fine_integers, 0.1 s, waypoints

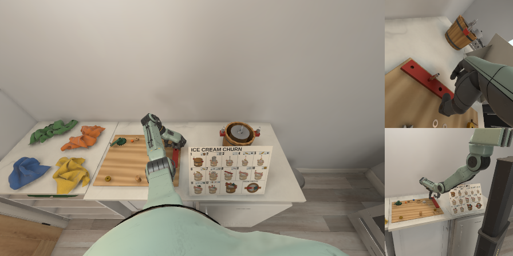R 644 -167 58, -16 5 -99, -44 -90 2, 29, tips 22 23 129, 22 89 130, 8 52 89, -13 48 80. Base. Head -25 49. Camera 102 -33 872, 60 -28 -75, -43 -90 0
64358,-16715,5797,-30338,7010,2622,2907,2186,2273,12875,2203,8947,13003,797,5234,8923,-1335,4825,7962,0,0,0,-4433,8486

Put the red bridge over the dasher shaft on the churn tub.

64286,-16663,4884,-30305,6761,2623,2869,2181,2268,12874,2202,8952,12998,799,5261,8887,-1317,4861,7883,75,2,5,-4270,8486
